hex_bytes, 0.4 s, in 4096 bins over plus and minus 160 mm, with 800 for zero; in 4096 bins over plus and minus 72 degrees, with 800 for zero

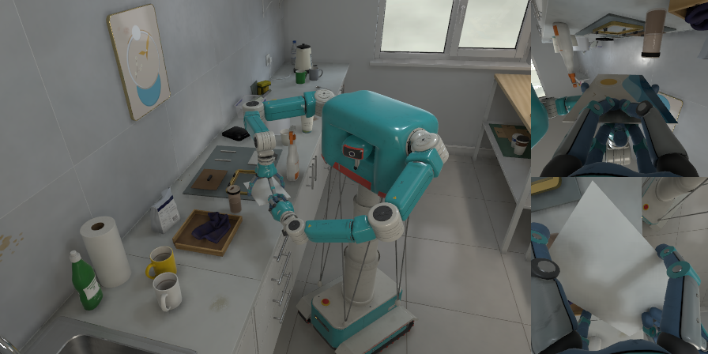R -37 838 1258, -2 100 -2, 36 -2 -93, 126, tips 0 -97 106, 67 0 123, 0 98 106, -72 0 122. L -11 837 1194, -37 0 93, -66 71 -26, 2, tips 0 7 123, 7 0 123, 0 -8 124, -9 0 123. Base. Camera 1852, -3 53 85, 100 5 0

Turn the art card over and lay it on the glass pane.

7FF7F57FD8008008000008008008008008008008008008008008008007F97FB7EA800800800E0C8008AD8128A280081080075880B75F80080E800800800
